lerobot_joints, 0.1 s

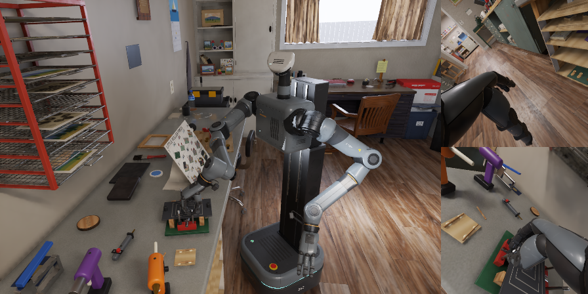R joints 74 -1 -75 60 34 -87 99, 621 161 854, 1 1 -100, 93 -36 0, 7, tips 17 35 123, 25 60 124, 6 57 124, -14 42 57. L joints -53 37 -9 116 -21 -43 84, 240 435 634, 0 0 -100, -71 -70 0, 96, tips 17 13 122, 29 -106 123, 6 -107 125, -18 -107 121. Torso joints 604. Base. Camera 902 1078 1568, -38 -83 -41, -90 43 -4
{"right_j1.pos": 73.9, "right_j2.pos": -0.9, "right_j3.pos": -74.5, "right_j4.pos": 59.7, "right_j5.pos": 33.8, "right_j6.pos": -86.7, "right_j7.pos": 98.7, "right_grip.pos": 8, "right_thumb_x.pos": 17.0, "right_thumb_y.pos": 34.8, "right_thumb_z.pos": 122.8, "right_index_x.pos": 24.7, "right_index_y.pos": 59.8, "right_index_z.pos": 123.7, "right_middle_x.pos": 5.6, "right_middle_y.pos": 57.5, "right_middle_z.pos": 124.3, "right_ring_x.pos": -13.5, "right_ring_y.pos": 42.4, "right_ring_z.pos": 56.5, "left_j1.pos": -52.6, "left_j2.pos": 37.0, "left_j3.pos": -9.4, "left_j4.pos": 116.0, "left_j5.pos": -21.0, "left_j6.pos": -42.6, "left_j7.pos": 84.1, "left_grip.pos": 100, "left_thumb_x.pos": 16.9, "left_thumb_y.pos": 12.7, "left_thumb_z.pos": 121.9, "left_index_x.pos": 29.1, "left_index_y.pos": -106.0, "left_index_z.pos": 123.5, "left_middle_x.pos": 5.6, "left_middle_y.pos": -106.9, "left_middle_z.pos": 124.6, "left_ring_x.pos": -18.0, "left_ring_y.pos": -107.0, "left_ring_z.pos": 121.0, "t1.pos": 604.0, "forward.pos": 0.0, "left.pos": 0.0, "turn_left.pos": 0.0}

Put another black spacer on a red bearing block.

{"right_j1.pos": 73.6, "right_j2.pos": -1.2, "right_j3.pos": -74.8, "right_j4.pos": 59.1, "right_j5.pos": 33.6, "right_j6.pos": -86.1, "right_j7.pos": 98.8, "right_grip.pos": 0, "right_thumb_x.pos": 17.6, "right_thumb_y.pos": 47.4, "right_thumb_z.pos": 118.7, "right_index_x.pos": 24.6, "right_index_y.pos": 54.3, "right_index_z.pos": 122.3, "right_middle_x.pos": 5.6, "right_middle_y.pos": 48.8, "right_middle_z.pos": 120.3, "right_ring_x.pos": -13.3, "right_ring_y.pos": 41.7, "right_ring_z.pos": 56.9, "left_j1.pos": -52.5, "left_j2.pos": 37.0, "left_j3.pos": -9.4, "left_j4.pos": 116.0, "left_j5.pos": -21.0, "left_j6.pos": -42.6, "left_j7.pos": 84.1, "left_grip.pos": 100, "left_thumb_x.pos": 16.9, "left_thumb_y.pos": 12.7, "left_thumb_z.pos": 121.9, "left_index_x.pos": 29.1, "left_index_y.pos": -106.0, "left_index_z.pos": 123.5, "left_middle_x.pos": 5.6, "left_middle_y.pos": -106.9, "left_middle_z.pos": 124.6, "left_ring_x.pos": -18.0, "left_ring_y.pos": -107.0, "left_ring_z.pos": 121.0, "t1.pos": 603.9, "forward.pos": 0.0, "left.pos": 0.0, "turn_left.pos": 0.0}
